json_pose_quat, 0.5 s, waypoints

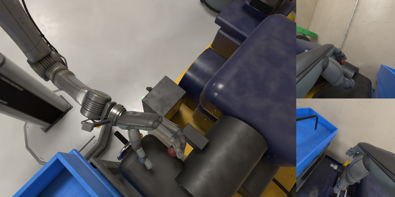R 688 -496 1289, 0 0 -100, 100 0 0, 114, tips 18 -13 147, 25 124 148, 5 125 149, -15 125 145, -33 123 122. L 662 250 1066, 90 -27 -34, -41 -78 -47, 80, tips 18 -6 148, 25 -104 149, 4 -105 149, -15 -106 145, -32 -108 129. Camera 662 214 1628, -24 22 -94, 74 68 -3
{"right": {"position": [0.688, -0.496, 1.289], "rotation": [0.001, -0.707, -0.707, 0.001], "gripper": 0.114, "thumb": [0.018, -0.013, 0.147], "index": [0.025, 0.124, 0.148], "middle": [0.005, 0.125, 0.149], "ring": [-0.015, 0.125, 0.145], "little": [-0.033, 0.123, 0.122]}, "left": {"position": [0.662, 0.250, 1.066], "rotation": [0.066, -0.753, 0.321, -0.570], "gripper": 0.080, "thumb": [0.018, -0.006, 0.148], "index": [0.025, -0.104, 0.149], "middle": [0.004, -0.105, 0.149], "ring": [-0.015, -0.106, 0.145], "little": [-0.032, -0.108, 0.129]}}

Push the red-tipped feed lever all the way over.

{"right": {"position": [0.687, -0.496, 1.289], "rotation": [0.000, -0.707, -0.707, 0.001]}, "left": {"position": [0.593, 0.272, 1.103], "rotation": [0.061, -0.755, 0.321, -0.569], "gripper": 0.093, "thumb": [0.018, 0.002, 0.148], "index": [0.025, -0.113, 0.149], "middle": [0.006, -0.112, 0.149], "ring": [-0.015, -0.112, 0.145], "little": [-0.033, -0.113, 0.127]}}
